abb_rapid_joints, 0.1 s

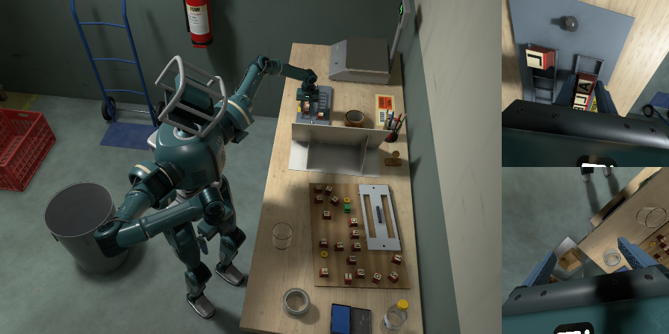R joints 131 53 -103 116 -59 98 -118, 360 -210 346, 0 0 -100, 0 100 0, 110. L joints 71 114 -114 63 120 -58 58, 49 758 46, 0 0 -100, -87 -50 0, 36. Torso joints 498. Base. Camera 938 -679 1560, -43 48 -76, 76 64 -3
T_ROB_R: MoveAbsJ [131.4,52.6,-103.4,115.6,-59.2,97.5,-117.9], vmax, fine, tool0;
T_ROB_R: g_MoveTo 110.0;
T_ROB_L: MoveAbsJ [70.7,114.5,-114.0,62.8,119.9,-58.3,58.0], vmax, fine, tool0;
T_ROB_L: g_MoveTo 35.8;
Set_torso [498.3];
Set_base [0.0,0.0,0.0];

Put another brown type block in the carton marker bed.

T_ROB_L: MoveAbsJ [70.1,115.2,-112.8,63.6,119.4,-58.7,58.4], vmax, fine, tool0;
